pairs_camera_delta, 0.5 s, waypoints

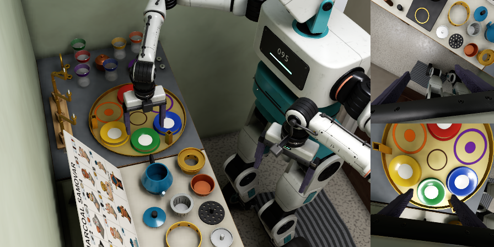R -139 10 1655, -5 64 76, 95 -21 25, 107. L 262 143 1331, -5 64 76, -83 -45 32, 128. Base. Camera 1352, 5 -64 -76

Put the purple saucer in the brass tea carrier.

R: position x=-20 y=-150 z=+109 rotation rx=+2.1 ry=-19.8 rz=-23.8 grip=+9 | L: position x=+0 y=+0 z=+0 | base forward=+0 left=+0 turn_left=+0.0
